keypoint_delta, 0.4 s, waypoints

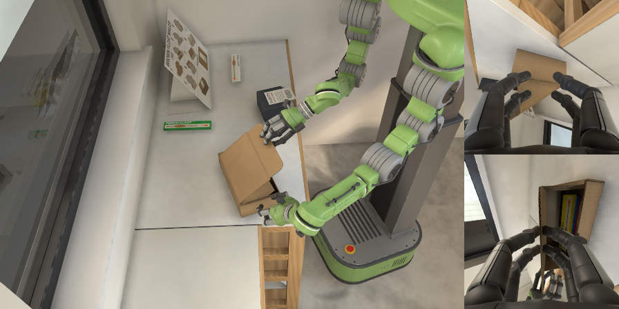R 30 1116 999, -82 51 -27, 49 86 16, 0, tips 18 -6 147, 18 7 146, -18 7 147, -18 -6 147. L 31 1198 776, -38 69 61, -81 7 -59, 34, tips 18 25 147, 18 -25 146, -18 -25 147, -18 25 146. Base. Camera 1302, -6 76 64, 100 8 0

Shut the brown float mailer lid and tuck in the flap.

R500500500500501500500501500t500515492i500481489m500477488r500521488 L468533480515460559539466533t500501499i500500500m500500500r500500500 B500500500
